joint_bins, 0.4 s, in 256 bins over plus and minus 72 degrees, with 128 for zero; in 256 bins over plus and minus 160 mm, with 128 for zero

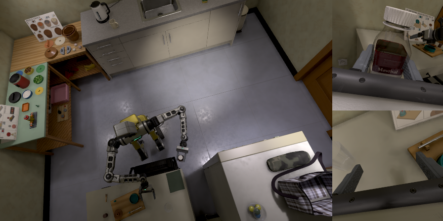R joints 101 29 -108 97 39 -78 -78, 618 -156 96, 80 -27 -53, -35 -94 -6, 110. L joints -17 73 12 121 -32 14 -75, 470 265 148, 77 -64 0, -64 -77 0, 55. Torso joints 221. Base. Camera 632 279 1795, -37 5 -93, 46 88 -13

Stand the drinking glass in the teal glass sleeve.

124 118 124 113 107 166 117 255 128 128 128 128 128 128 128 103 129 128 128 128
